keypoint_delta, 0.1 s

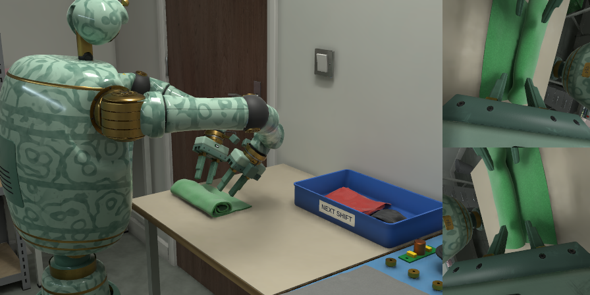R 5 634 1712, -61 80 0, 71 54 46, 38. L -67 636 1825, -25 80 -54, -71 -53 -46, 38. Base. Camera 1491, -1 28 96, 100 2 0

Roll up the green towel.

R465464477533536520552513532 L464465478533534522551511533 B500500500
